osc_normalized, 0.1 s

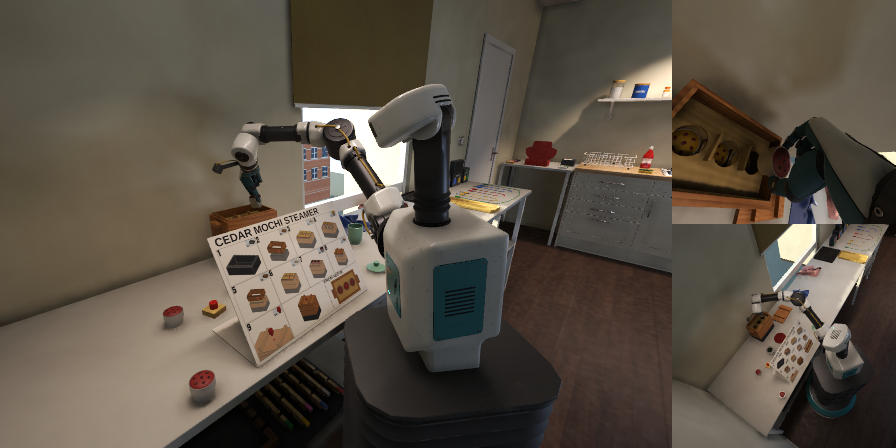R 439 -622 1107, -31 -15 -94, 42 -91 1, 27, tips 16 17 124, 15 74 126, 6 45 63, -10 43 56, -22 41 51. Base. Camera 283 508 1399, -12 -93 -34, -99 13 1

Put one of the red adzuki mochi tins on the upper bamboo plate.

[-0.006, -0.003, -0.037, 0.000, 0.000, 0.000, 0.76, 0.000, 0.000, 0.000, 0.000, 0.000, 0.000, 0.000, 0.000, 0.000, 0.000, 0.000, 0.000, 0.000, 0.000, 0.000, 0.000, 0.000, 0.000]
